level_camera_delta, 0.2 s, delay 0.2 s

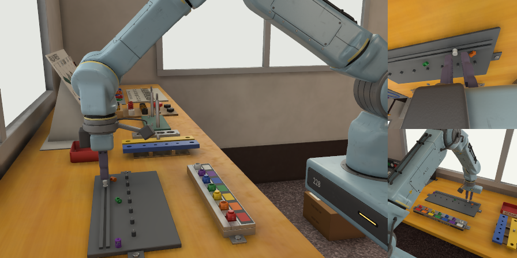R -185 276 743, 0 100 0, -22 0 98, 16. Base. Camera 321, 0 24 97, 100 1 0

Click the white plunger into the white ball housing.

R501510501500496500500 B500500500
